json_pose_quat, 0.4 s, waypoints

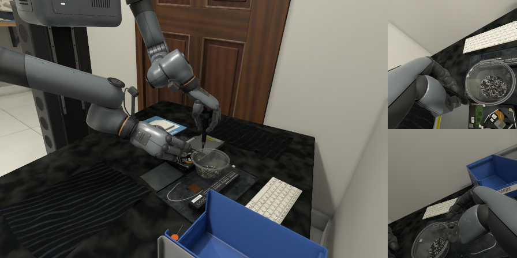R 545 -20 634, 30 81 -50, 94 -35 1, 8, tips 17 29 123, 25 64 125, 6 44 75, -13 40 67. L 524 126 632, -2 4 -100, -84 -54 0, 8, tips 17 -34 123, 24 -58 124, 6 -58 124, -14 -43 56. Base. Camera 883 -468 960, -50 74 -44, 81 59 7
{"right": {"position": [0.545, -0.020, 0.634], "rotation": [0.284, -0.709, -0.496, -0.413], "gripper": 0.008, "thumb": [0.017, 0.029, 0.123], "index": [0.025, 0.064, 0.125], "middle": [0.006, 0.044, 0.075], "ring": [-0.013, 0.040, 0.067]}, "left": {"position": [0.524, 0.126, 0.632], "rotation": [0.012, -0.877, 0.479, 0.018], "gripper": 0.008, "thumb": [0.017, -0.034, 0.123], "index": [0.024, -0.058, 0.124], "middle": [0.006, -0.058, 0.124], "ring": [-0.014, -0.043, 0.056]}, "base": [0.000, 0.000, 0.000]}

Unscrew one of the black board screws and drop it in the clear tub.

{"right": {"position": [0.545, -0.019, 0.634], "middle": [0.006, 0.044, 0.074], "ring": [-0.013, 0.040, 0.066]}, "left": {"position": [0.527, 0.125, 0.631], "rotation": [0.003, -0.665, 0.747, 0.027], "gripper": 0.000, "thumb": [0.021, -0.070, 0.106], "index": [0.023, -0.038, 0.115], "middle": [0.006, -0.040, 0.113], "ring": [-0.013, -0.042, 0.057]}}
